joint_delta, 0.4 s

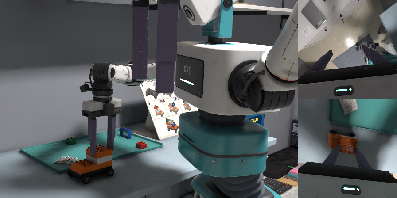R joints 61 66 -62 131 81 -99 123, 339 -265 95, 1 -1 -100, -88 -48 -1, 62. L joints -6 133 24 82 132 -107 10, 371 428 428, 0 0 -100, 0 -100 0, 128. Torso joints 389. Base. Camera 537 1010 507, -26 -95 -18, -96 27 2

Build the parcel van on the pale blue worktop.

R489502494498493509497490 L495504502495502499499500 T499
